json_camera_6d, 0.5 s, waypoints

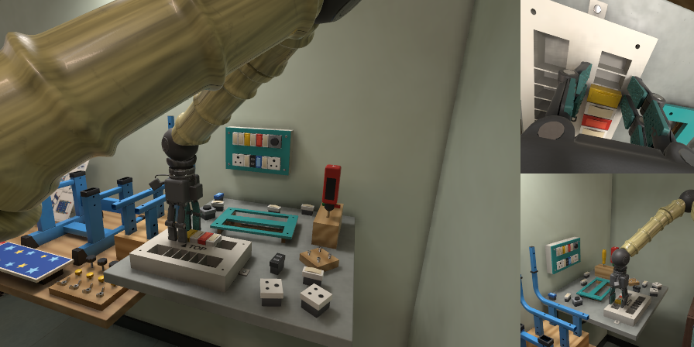R -200 150 735, -2 97 25, 32 -23 92, 54. Base. Camera 394, 3 -97 -25
{"arm": {"position": [-0.200, 0.150, 0.735], "rotation": [-0.946, -0.103, 0.307, 0.323, -0.234, 0.917], "gripper": 0.054}, "base": [0.000, 0.000, 0.000]}

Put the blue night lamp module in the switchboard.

{"arm": {"position": [-0.197, 0.113, 0.748], "rotation": [-0.973, -0.055, 0.226, 0.233, -0.242, 0.942], "gripper": 0.035}, "base": [0.000, 0.000, 0.001]}
